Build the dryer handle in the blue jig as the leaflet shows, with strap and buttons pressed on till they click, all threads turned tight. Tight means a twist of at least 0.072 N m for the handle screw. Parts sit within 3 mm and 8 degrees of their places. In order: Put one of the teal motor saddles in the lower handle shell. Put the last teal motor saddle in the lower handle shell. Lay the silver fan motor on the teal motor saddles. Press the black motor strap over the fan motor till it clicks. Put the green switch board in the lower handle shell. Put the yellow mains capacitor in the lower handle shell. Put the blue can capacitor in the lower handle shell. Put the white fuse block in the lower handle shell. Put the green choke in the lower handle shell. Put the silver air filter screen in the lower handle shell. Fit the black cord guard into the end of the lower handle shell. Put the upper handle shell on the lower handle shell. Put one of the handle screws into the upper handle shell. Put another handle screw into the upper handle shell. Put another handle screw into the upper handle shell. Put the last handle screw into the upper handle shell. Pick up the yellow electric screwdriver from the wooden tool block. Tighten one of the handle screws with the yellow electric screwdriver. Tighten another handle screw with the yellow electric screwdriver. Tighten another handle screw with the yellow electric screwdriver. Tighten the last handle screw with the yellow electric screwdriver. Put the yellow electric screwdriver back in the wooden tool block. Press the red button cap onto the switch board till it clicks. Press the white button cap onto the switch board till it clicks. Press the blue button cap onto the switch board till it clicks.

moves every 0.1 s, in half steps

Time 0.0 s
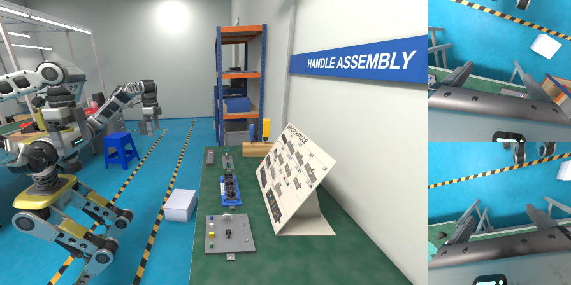C521 R390555395500600500496500600110e326522370 L425572483500600500496500600110e375530534

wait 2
R500502497
R499502493501502499500
R494504489506506497500e486506491
R493508484509508497500e482508490
R490510482509508497500e479512487
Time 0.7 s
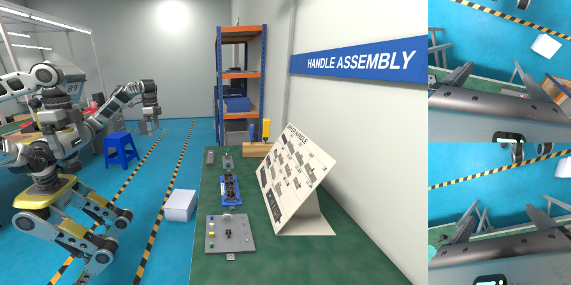C521 R389556392501600503500497600110e324524368 L425572483500600500496500600110e375530534

R490512479509508497500e477518483
R490516476511510494500e475522480
R490520476514512494500e470526479
R487524476516512496500e469530477
R487528479518512496500e469534474
